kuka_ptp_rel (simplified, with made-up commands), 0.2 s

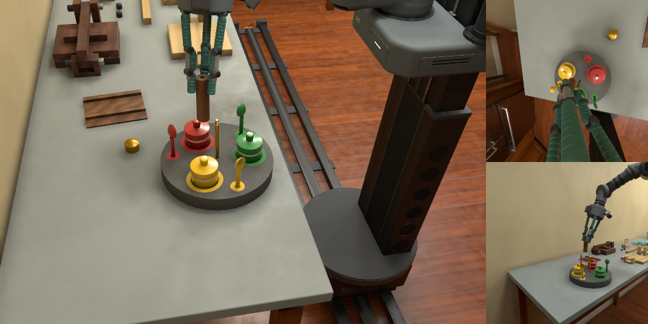R joints -7 -15 24 97 8 56 -52, 589 258 1113, 11 36 -93, 71 -68 -18, 28. Torso joints 849. Base. Camera 677 1046 1647, -16 -72 -68, -98 19 3

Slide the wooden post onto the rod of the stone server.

PTP_REL {A1 1.01, A2 -1.48, A3 -2.75, A4 4.63, A5 1.40, A6 -1.06, A7 -3.29}
GRIP(1.5)
